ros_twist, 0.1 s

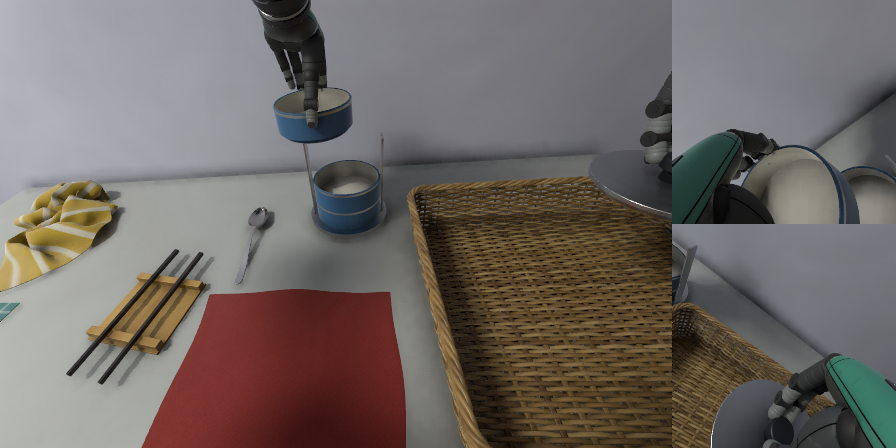R 518 -162 222, 0 -1 -100, 96 27 0, 18, tips 15 28 124, 23 59 125, 6 63 125, -10 43 56, -22 42 51. L 629 229 217, 0 1 -100, -95 -30 0, 96, tips 16 19 120, 21 -110 122, 5 -109 125, -13 -106 122, -28 -102 103. Base. Head 20 26. Camera 202 32 368, 70 31 -64, 33 -94 -9

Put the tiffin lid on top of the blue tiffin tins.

right_twist: {linear: {x: 0.000, y: 0.000, z: 0.000}, angular: {x: 0.00, y: 0.00, z: 0.00}}
right_gripper: {position: 0.003}
right_thumb: {thumb_x: 0.000, thumb_y: 0.000, thumb_z: 0.000}
right_index: {index_x: 0.000, index_y: 0.000, index_z: 0.000}
right_middle: {middle_x: 0.000, middle_y: 0.000, middle_z: 0.000}
right_ring: {ring_x: 0.000, ring_y: 0.000, ring_z: 0.000}
right_little: {little_x: 0.000, little_y: 0.000, little_z: 0.000}
left_twist: {linear: {x: 0.031, y: -0.107, z: -0.018}, angular: {x: 0.00, y: 0.00, z: 0.00}}
left_gripper: {position: 0.096}
left_thumb: {thumb_x: 0.000, thumb_y: 0.000, thumb_z: 0.000}
left_index: {index_x: 0.000, index_y: 0.000, index_z: 0.000}
left_middle: {middle_x: 0.000, middle_y: 0.000, middle_z: 0.000}
left_ring: {ring_x: 0.000, ring_y: 0.000, ring_z: 0.000}
left_little: {little_x: 0.000, little_y: 0.000, little_z: 0.000}
cmd_vel: {linear: {x: 0.000, y: 0.000}, angular: {z: 0.00}}
head: {pan: 0.00, tilt: 0.00}
